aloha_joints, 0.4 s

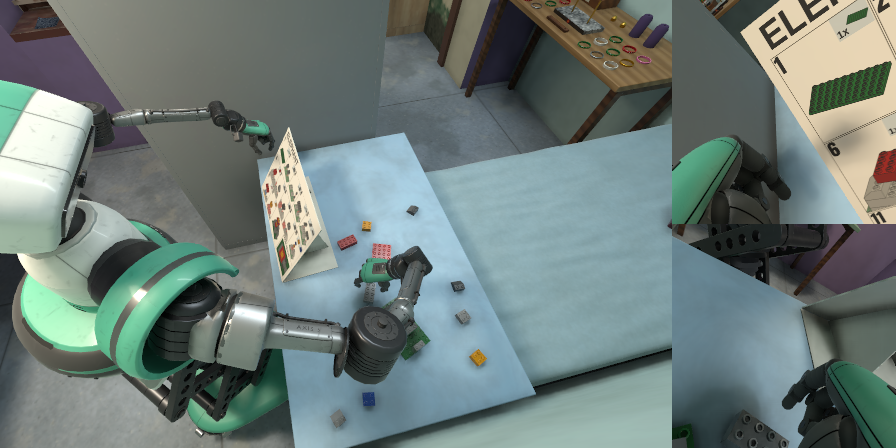R joints 58 64 -88 69 124 -71 -121, 378 -375 771, 0 0 -100, -35 94 0, 39, tips 15 10 125, 15 84 125, 6 44 75, -10 40 67, -21 39 60. L joints 75 45 -92 76 76 -36 7, 606 200 868, 0 0 -100, -88 47 0, 14, tips 15 -27 124, 15 -67 125, 7 -43 74, -10 -40 66, -21 -39 60. Torso joints 315. Base. Camera 39 -489 1697, 44 30 -85, 53 -85 -3
[1.309, 0.781, -1.598, 1.324, 1.323, -0.633, 0.130, 0.14, 0.015, -0.027, 0.124, 0.015, -0.067, 0.125, 0.007, -0.043, 0.074, -0.010, -0.040, 0.066, -0.021, -0.039, 0.060, 1.007, 1.115, -1.531, 1.211, 2.156, -1.246, -2.113, 0.41, 0.015, 0.010, 0.125, 0.015, 0.084, 0.125, 0.006, 0.044, 0.075, -0.010, 0.040, 0.067, -0.021, 0.039, 0.060, 0.315, 0.000, 0.000, 0.000]

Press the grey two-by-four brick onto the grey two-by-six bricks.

[1.309, 0.781, -1.598, 1.323, 1.323, -0.633, 0.130, 0.14, 0.015, -0.026, 0.124, 0.015, -0.067, 0.125, 0.006, -0.044, 0.074, -0.010, -0.041, 0.065, -0.021, -0.039, 0.059, 0.969, 1.086, -1.526, 1.164, 2.168, -1.221, -2.139, 0.28, 0.015, 0.020, 0.125, 0.015, 0.073, 0.125, 0.006, 0.043, 0.074, -0.010, 0.040, 0.066, -0.021, 0.038, 0.060, 0.315, 0.000, 0.000, 0.001]
